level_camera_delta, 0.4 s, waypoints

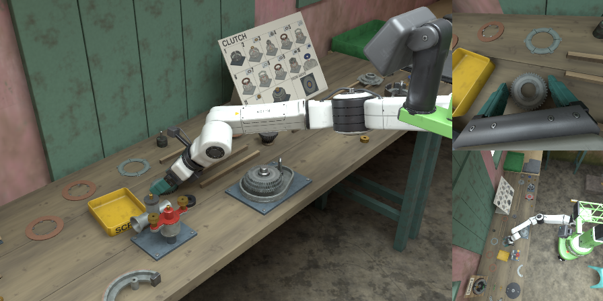R -181 786 1107, -66 71 26, 37 0 93, 82. Base. Camera 1625, -1 53 85, 100 2 0

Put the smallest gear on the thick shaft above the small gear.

R500500500500500500460 B500500500
